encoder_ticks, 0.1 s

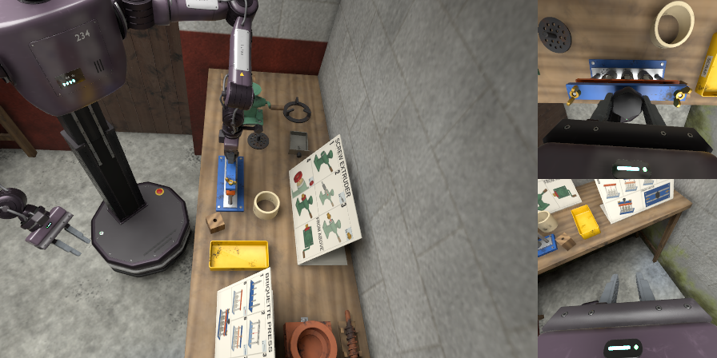R joints 16 92 -82 130 20 -21 -119, 355 -265 216, 66 26 -71, 38 -93 0, 31. L joints 83 63 -110 109 -66 -11 -5, 398 291 204, 0 0 -100, 66 -75 0, 51. Torso joints 930. Base. Camera 906 -224 1162, -30 47 -83, 73 67 12
2231,3093,1110,3529,2277,1809,699,31,2992,2769,797,3289,1297,1919,1991,51,930,0,0,2048

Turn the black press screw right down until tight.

2230,3093,1110,3530,2277,1809,699,31,3010,2772,774,3298,1309,1918,1699,41,930,0,0,2048
